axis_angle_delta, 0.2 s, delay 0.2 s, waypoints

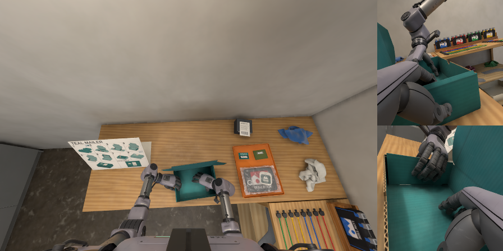R 148 -83 818, -21 23 -95, 57 82 7, 96, tips 17 -11 123, 26 105 125, 5 106 125, -16 106 121, -40 102 103. L 125 89 837, -44 -36 -82, -9 93 -36, 12, tips 23 -42 123, 22 -69 125, 5 -68 123, -13 -68 121, -34 -75 109. Base. Head 0 69. Camera 216 0 1794, 36 0 -93, 0 -100 0

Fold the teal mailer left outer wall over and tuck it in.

right position: -0.5 -0.1 -1.3; rotation: 0.70 0.25 0.67 1.4; gripper: 8.6; thumb: -1.2 0.5 0.0; index: 0.1 0.1 0.0; middle: 0.0 0.0 0.0; ring: 0.0 -0.2 0.1; little: 0.0 0.0 0.0
left position: -0.3 -0.2 -1.2; rotation: -0.25 0.78 0.57 3.9; gripper: 0.0; thumb: -0.4 -2.1 -0.9; index: -0.1 0.8 -0.2; middle: 0.0 0.2 0.0; ring: 0.0 -0.1 0.0; little: 0.0 0.2 0.0
base: 0.0 0.0 0.0
head: -0.1 0.0
